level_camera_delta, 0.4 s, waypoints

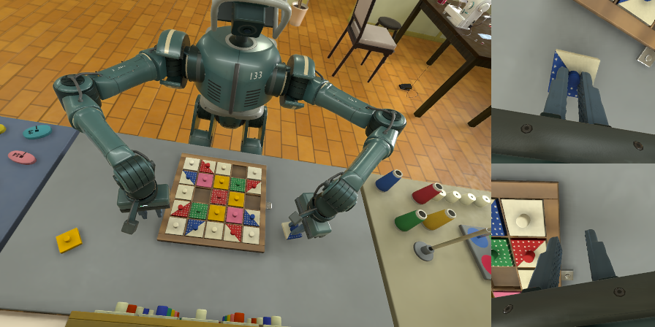R -159 635 250, 0 100 0, -98 0 -18, 28. L 249 638 233, -18 98 -4, -20 0 98, 13. Base. Camera 704, 13 81 57, 99 -16 0

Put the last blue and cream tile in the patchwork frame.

R368500460500472500500 L399500634501519500487 B500500500
